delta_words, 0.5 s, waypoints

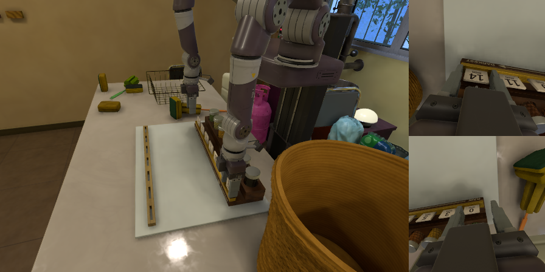R -47 460 964, 0 100 0, -24 0 97, 59. L 97 521 525, 0 100 0, -24 0 97, 59. Base. Camera 582, 2 54 84, 100 -3 0

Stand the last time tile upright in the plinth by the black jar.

R down 1 away 1 tipaway 0 L up 24 tipaway 0 B500500500
